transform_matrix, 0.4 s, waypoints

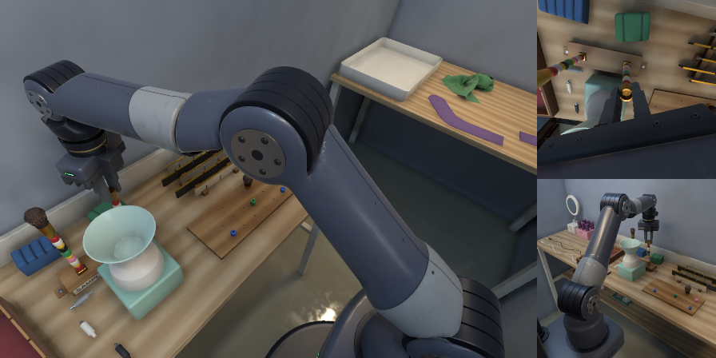R 668 111 186, 0 0 -100, 37 -93 0, 19. Base. Camera 225 267 659, 33 -59 -73, -82 -56 8
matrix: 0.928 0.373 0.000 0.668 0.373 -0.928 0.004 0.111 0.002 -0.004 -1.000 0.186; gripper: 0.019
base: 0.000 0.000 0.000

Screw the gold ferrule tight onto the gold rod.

matrix: 0.873 0.487 0.002 0.668 0.487 -0.873 0.003 0.112 0.004 -0.002 -1.000 0.185; gripper: 0.034
base: 0.000 0.000 0.001
